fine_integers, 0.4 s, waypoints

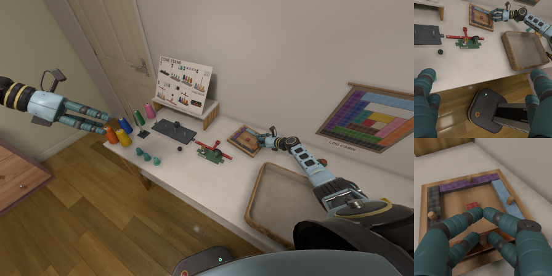R 586 -513 67, 81 16 -57, 19 -98 0, 0, tips 19 -6 131, 19 7 130, -19 13 131, -19 -12 131. L 523 175 435, 2 -74 -68, -82 -40 41, 112, tips 19 66 131, 19 -66 131, -19 -66 131, -19 66 131. Base. Camera 130 -25 699, 65 -21 -73, -31 -95 0
58609,-51341,6669,-26940,-2528,-14121,0,1858,-637,13058,1857,699,13039,-1857,1265,13090,-1857,-1198,13055,52270,17455,43471,21024,-10926,5060,11170,1860,6612,13103,1857,-6614,13101,-1857,-6614,13101,-1857,6615,13100,0,0,0

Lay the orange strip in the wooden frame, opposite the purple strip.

58671,-51358,6229,-27028,-2432,-14122,67,1858,-466,12959,1857,442,12933,-1857,875,12941,-1857,-748,12969,52299,17423,43451,21015,-10927,5070,11170,1859,6612,13103,1857,-6616,13100,-1857,-6616,13100,-1857,6616,13100,24,38,-1
